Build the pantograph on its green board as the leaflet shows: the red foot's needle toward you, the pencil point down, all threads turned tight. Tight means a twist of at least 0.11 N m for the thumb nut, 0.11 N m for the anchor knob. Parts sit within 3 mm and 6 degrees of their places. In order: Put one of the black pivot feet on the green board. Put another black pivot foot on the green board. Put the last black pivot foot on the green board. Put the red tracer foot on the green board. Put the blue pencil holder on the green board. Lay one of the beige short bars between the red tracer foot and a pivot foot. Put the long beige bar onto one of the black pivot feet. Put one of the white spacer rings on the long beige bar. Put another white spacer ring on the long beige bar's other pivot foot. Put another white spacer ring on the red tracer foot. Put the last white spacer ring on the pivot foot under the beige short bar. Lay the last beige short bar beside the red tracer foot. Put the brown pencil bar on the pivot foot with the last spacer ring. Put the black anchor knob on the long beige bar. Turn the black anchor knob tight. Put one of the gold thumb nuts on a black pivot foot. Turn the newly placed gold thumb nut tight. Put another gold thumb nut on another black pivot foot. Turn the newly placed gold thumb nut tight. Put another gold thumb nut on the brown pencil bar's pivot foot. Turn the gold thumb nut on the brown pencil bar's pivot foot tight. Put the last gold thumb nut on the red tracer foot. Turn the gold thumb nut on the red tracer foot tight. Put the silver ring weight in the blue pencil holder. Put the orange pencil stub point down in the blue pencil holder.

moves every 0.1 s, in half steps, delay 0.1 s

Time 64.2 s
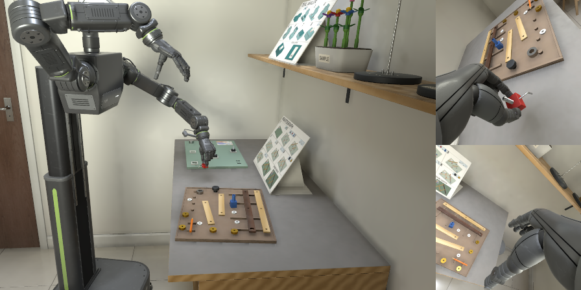C518 R468535526500600500600500490080t513490603i518589604m503590605r489590602l476588586e376498495 L491646635501600500457501590011t512478604i513446605m505463552r491464547l481465542e435578709

L463506660501522503500
L464506658501520503500
L464506658501518503500
L465504656500518500500
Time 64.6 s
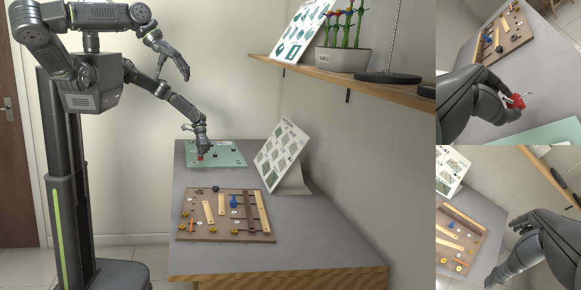C518 R468535526500600500600500490080t513490603i518589604m503590605r489590602l476588586e377498495 L484647663500600500468500595011t512478604i513446605m505463552r491464547l481465542e423572723

L464506658500516500500
L463506655500516500500
L465506656500516500500
L466504654500516500500e473476521
